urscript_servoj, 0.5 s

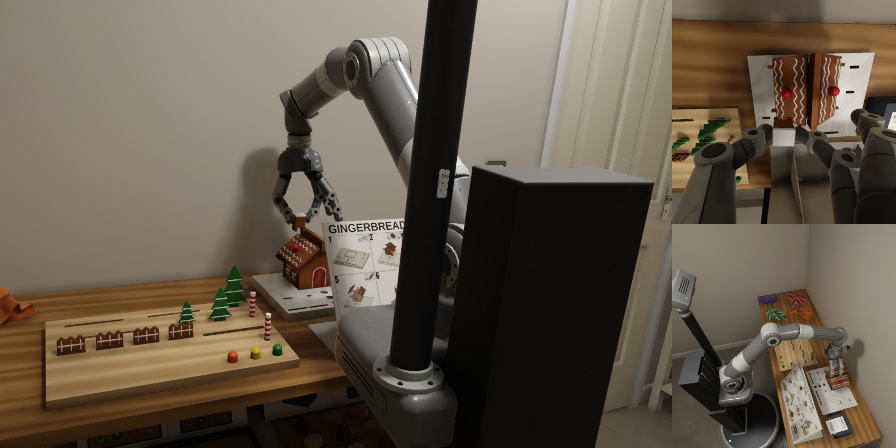R joints -13 41 -11 70 -20 84 67, 719 63 224, 0 -6 -100, 4 -100 6, 23, tips 0 -25 176, 30 96 176, 0 21 178, -30 95 176. Torso joints 803. Base. Camera -630 497 594, 90 -36 -26, -35 -93 7
servoj([-0.2356, 0.7126, -0.1955, 1.2139, -0.3486, 1.4593, 1.1708])
rq_move(217)
set_thumb([0.000, -0.025, 0.176])
set_index([0.030, 0.096, 0.176])
set_middle([0.000, 0.021, 0.178])
set_ring([-0.030, 0.095, 0.176])
set_torso([0.803])
set_base([0.000, 0.000, 0.0000])

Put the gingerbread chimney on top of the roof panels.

servoj([-0.1299, 0.8389, -0.1861, 1.0133, -0.3745, 1.5368, 0.9716])
rq_move(242)
set_thumb([0.000, -0.019, 0.174])
set_index([0.030, 0.095, 0.176])
set_middle([0.000, 0.012, 0.175])
set_base([0.000, 0.000, 0.0003])
